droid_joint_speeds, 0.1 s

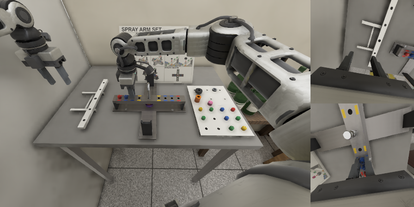R joints 94 17 -101 74 -83 82 -13, 516 -65 69, 0 0 -100, -94 35 0, 15. L joints 101 20 -101 47 103 -91 6, 599 195 148, 0 0 -100, -35 -94 0, 52. Torso joints 459. Base. Head -20 46. Camera 115 -27 418, 65 -24 -72, -34 -94 0

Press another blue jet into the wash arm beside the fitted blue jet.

[-0.06, -0.01, -0.03, 0.00, -0.04, -0.06, 0.01, 1.00, 0.00, 0.00, 0.00, 0.01, 0.00, 0.00, 0.00, 0.53, 0.000, 0.000, 0.000, 0.00, 0.00, 0.00]
